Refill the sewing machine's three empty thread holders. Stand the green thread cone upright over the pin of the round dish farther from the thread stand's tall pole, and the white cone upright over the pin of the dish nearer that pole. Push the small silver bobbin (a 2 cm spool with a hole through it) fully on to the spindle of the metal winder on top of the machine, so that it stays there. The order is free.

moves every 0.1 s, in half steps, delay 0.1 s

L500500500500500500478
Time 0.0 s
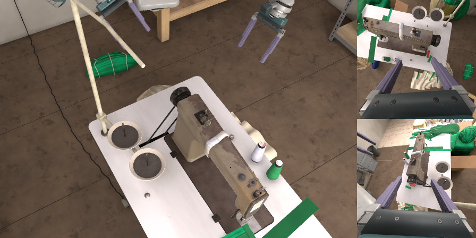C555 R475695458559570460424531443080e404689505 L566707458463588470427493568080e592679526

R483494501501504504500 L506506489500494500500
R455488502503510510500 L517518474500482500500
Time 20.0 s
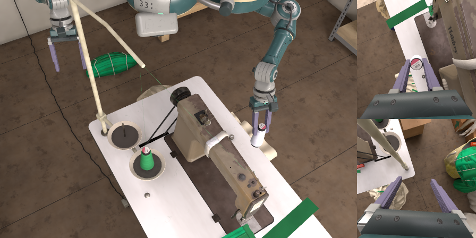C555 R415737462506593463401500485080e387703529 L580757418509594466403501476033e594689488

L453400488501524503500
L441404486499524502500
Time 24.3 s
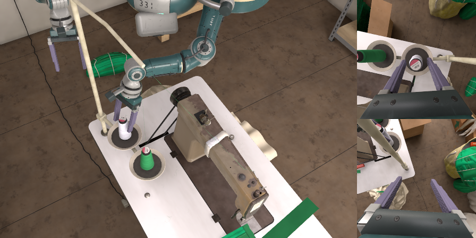C555 R415736462506593463401500485080e387703529 L461763422478594475425500566058e526706458

hold
L509472510501494503500
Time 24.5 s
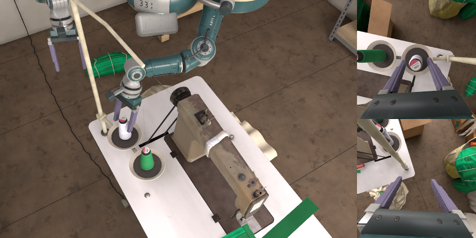C555 R415736462506593463401500485080e387703529 L461763422478594475425500566058e526706458

L519444519502488505500
L526438522506478508500
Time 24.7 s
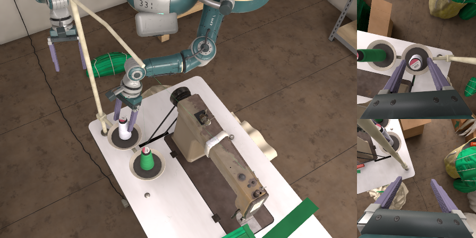C555 R415736462506593463401500485080e387703529 L462759424477594475423498564058e529705457

L526450522507472511500
L518468515506478508500
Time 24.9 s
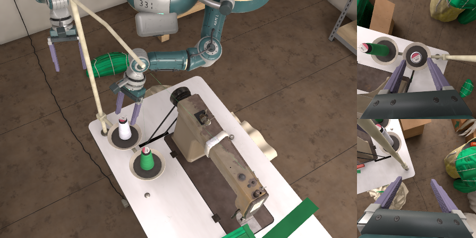C555 R415736462506593463401500485080e387703529 L465753426476594475418494557058e533705456

Le511486493
L501498503502496501473e505478491
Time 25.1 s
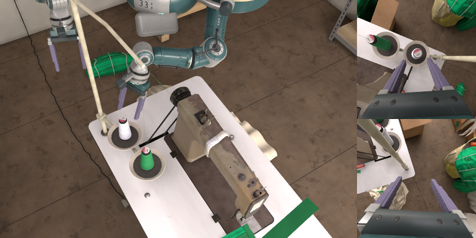C555 R415737462506593463401500485080e387703529 L467750427476594475414491551058e534703456

L515484511503486503500e520480492
L530468525505474510500e539492497
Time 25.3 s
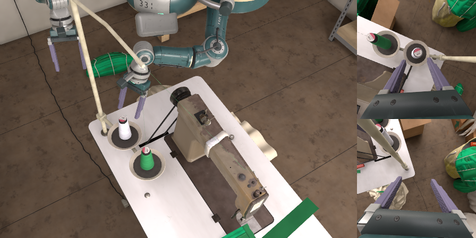C555 R415736462506593463401500485080e387703529 L467750428476594475413491549058e536701455

L540464531508466513500e546502501
L544468532511464512500
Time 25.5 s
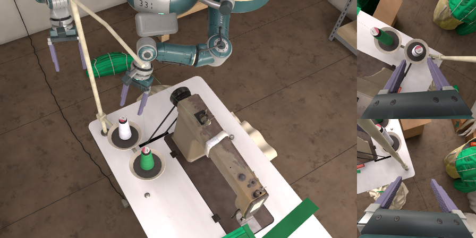C555 R415736462506593463401500485080e387703529 L471746431474593474409486539058e541701455

L546472533511464512500
L550476534510464514500
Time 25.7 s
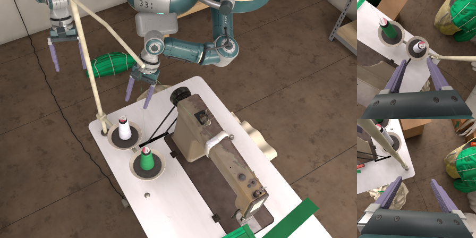C555 R415736462506593463401500485080e387703529 L476742434473593474405480526046e546702455

L555482531510464514500
L559486526510464514500
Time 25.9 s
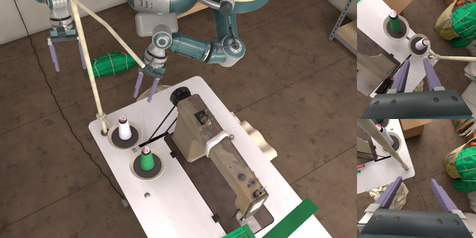C555 R415736462506593463401500485080e387703529 L481740437472592473404474513031e552703457

L559490520511466512500
L562494517511466512500
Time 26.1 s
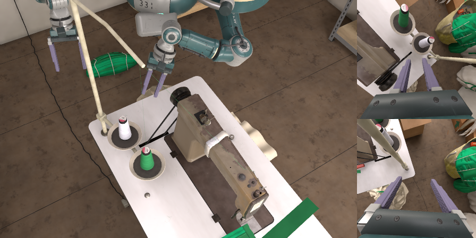C555 R415736462506593463401500485080e387703529 L487738440470591473405469499031e559703459

L563498515510464514500
L563500513512464515500
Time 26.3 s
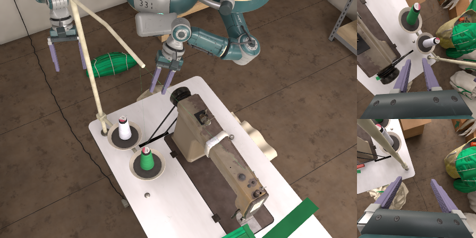C555 R415736462506593463401500485080e387703529 L494738441469591472408465486031e566704462

L564502509513466513500
L566502506513466513500
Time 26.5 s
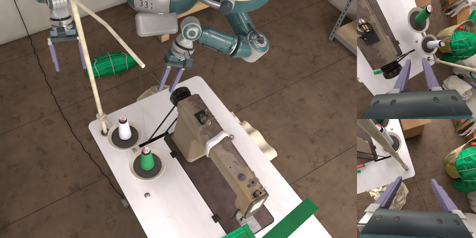C555 R415736462506593463401500485080e387703529 L501738443468590472412460472031e573703467

L564504505512466515500
L563506502512466515500
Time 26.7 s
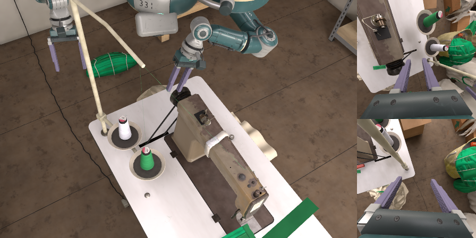C555 R415736462506593463401500485080e387703529 L508738443467590472419458460031e581701473

L563508500512466515500
L563510500512466515500
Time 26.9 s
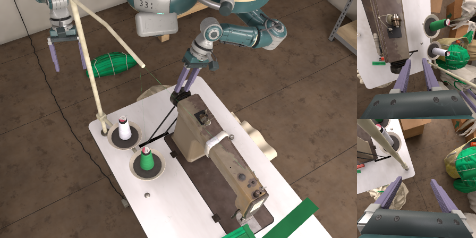C555 R415736462506593463401500485080e387703529 L514739443465589471427455448031e588697479

L563512500512466515500
L563514500512466515500
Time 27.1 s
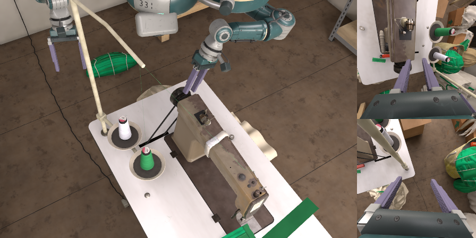C555 R415736462506593463401500485080e387703529 L521740443464589471437454437031e594689487

L561518500512466515500
L561520500512468515500
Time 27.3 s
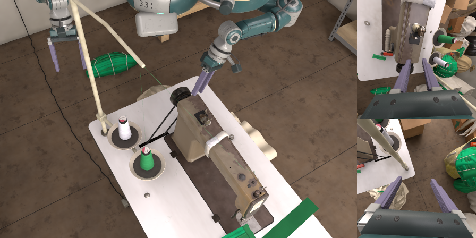C555 R415736462506593463401500485080e387703529 L528742443463588470448454428031e596680493

L557524500514468515500
L558528499514466515500
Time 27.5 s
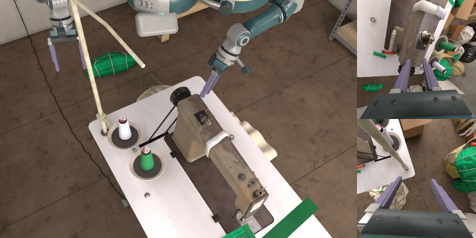C555 R415736462506593463401500485080e387703529 L534744443462587470460455420031e597674497

L553534499512466515500e501482522
L552538501512466515500e502498518
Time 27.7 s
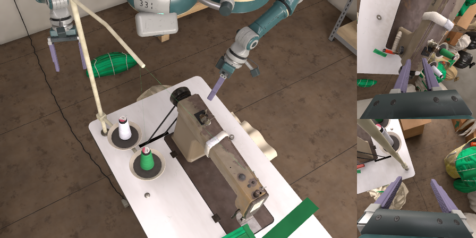C555 R415736462506593463401500485080e387703529 L540747443461587469473457414031e597671499

L546542501514468515500e503502510
L546546501514468513500e500504500
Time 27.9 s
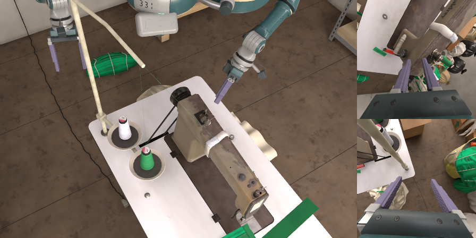C555 R415736462506593463401500485080e387702529 L546751443459586469487460409031e598671500

L540550501514468513500e500512494
L535552502514468515500
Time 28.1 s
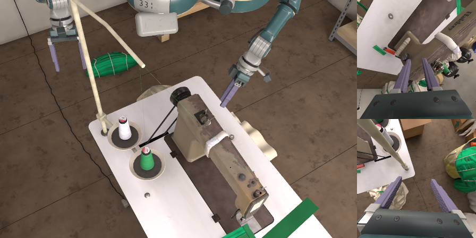C555 R415737462506593463401500485080e387703528 L550757443459585468499465406031e598673500

L531554502516468516500
L529556501516468516500
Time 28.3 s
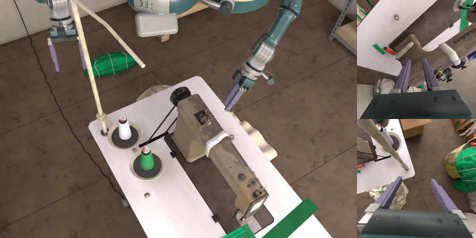C555 R415736462506593463401500485080e387703528 L554762443457585468513471405031e598675499

L525558502514468515500
L520562503514468513500
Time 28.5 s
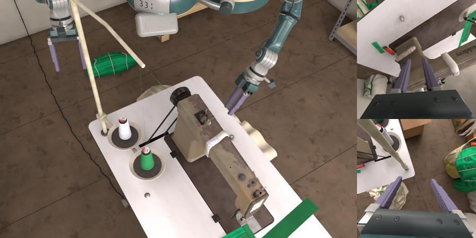C555 R415736462506593463401500485080e387703528 L557768443456584468526477406031e598679498

L520562503516468514500
L518560502516468516500
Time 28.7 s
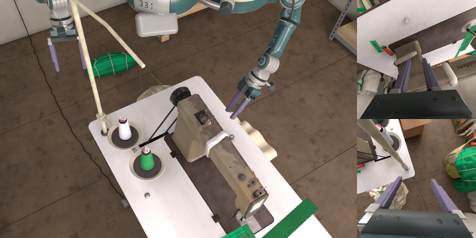C555 R415736462506593463401500485080e387703528 L558775443455583467537484409031e597684496

L518562502516468516500
L518562502518468517500
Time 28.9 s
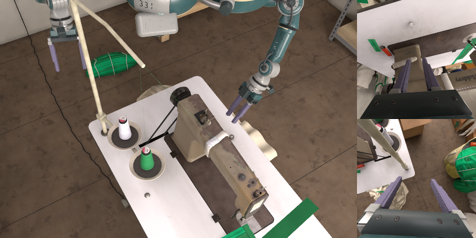C555 R415736462506593463401500485080e387703528 L560782443454582467549492413031e596688494

L518562504518468517500
L516562501516468516500
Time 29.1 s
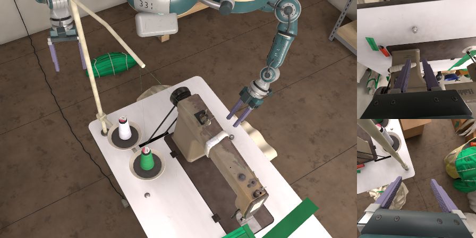C555 R415736462506593463401500485080e387703528 L562788443452582467559502419031e595694492

L515562501516470516500
L512560502516470514500
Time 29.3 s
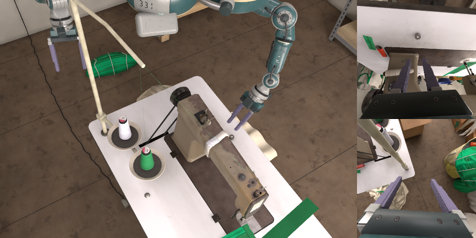C555 R415736462506593463401500485080e387703528 L564795443451581466567510427031e593700490

L508556501513476511500
L506550500508484507500
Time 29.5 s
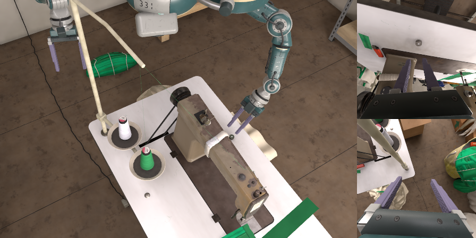C555 R415736462506593463401500485080e387703528 L565801444451580466574518435031e590706489

L504532499505492504500
hold
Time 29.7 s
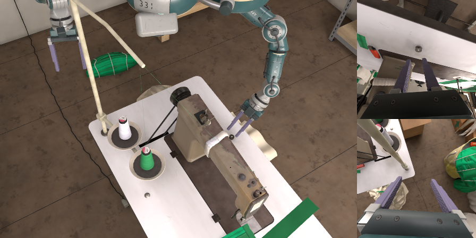C555 R415736462506593463401500485080e387703528 L566806444450579466576521439031e588710489

L500502500501500498500
L500500500
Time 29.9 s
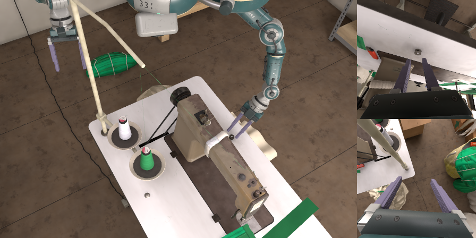C555 R415736462506593463401500485080e387703528 L566807444450580466576522439031e588710489

hold
hold
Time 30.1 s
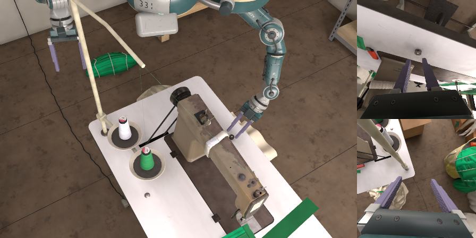C555 R415736462506593463401500485080e387703528 L566807444450580466576521439031e588710489

L500512500
L500526500
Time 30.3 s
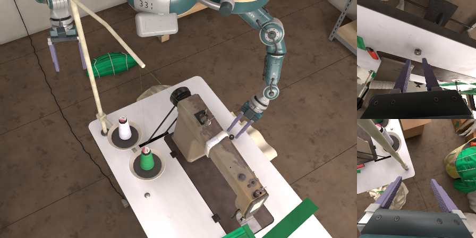C555 R415737462506593463401500485080e387703528 L566808444450580466576521439031e587711489

L500532500
L501530498
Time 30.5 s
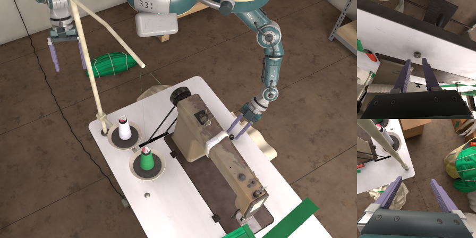C555 R415736462506593463401500485080e387703528 L566811444450580466576522439031e584715488

L501518498
hold
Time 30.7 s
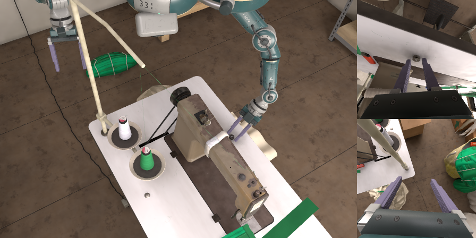C555 R416736462506593463401500485080e387703528 L566813443450580466576522439030e583717488

L500506500501500498486
hold
hold
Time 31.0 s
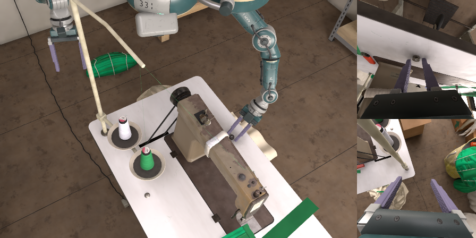C555 R415737462506593463401500485080e387703529 L566813443450580466576521439030e583717488

hold
hold
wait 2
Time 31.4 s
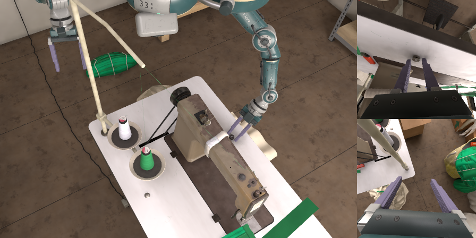C555 R415737462506593463401500485080e387703529 L566813443450580466576521439029e583717488

hold
L494504504502500501493
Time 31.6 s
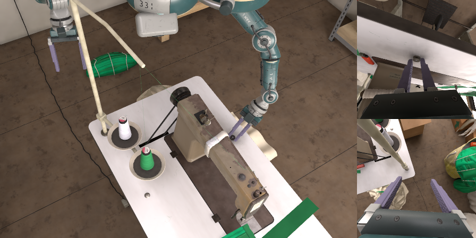C555 R416737462506593463401500485080e387703528 L567813443451580466576521439020e582717488

hold
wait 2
L495480502496506494500
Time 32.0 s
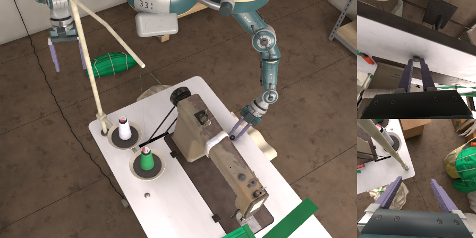C555 R416736462506593463401500485080e387703528 L567813443451580466577521439019e582717488

L494456500492510487500
L498444495486512478500
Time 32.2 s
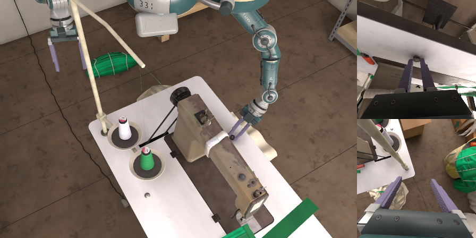C555 R415736462506593463401500485080e387703528 L566810443453581465576517437019e587711489

L496444492483516475500
L494446492482520473500
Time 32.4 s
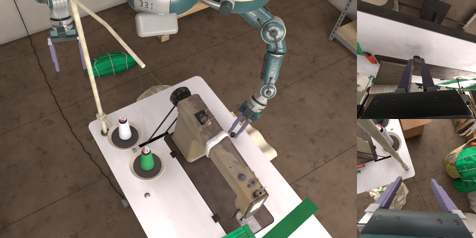C555 R415736462506593463401500485080e387703528 L566804442458583463574507433019e591704490

L495446490483520471500
L493450489484518473500
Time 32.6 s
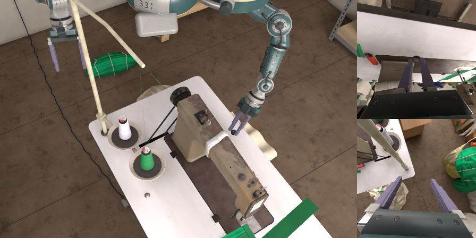C555 R415736462506593463401500485080e387703528 L565798442464584460568494427019e594698491

L491456489488516475500
L492456487488518473500
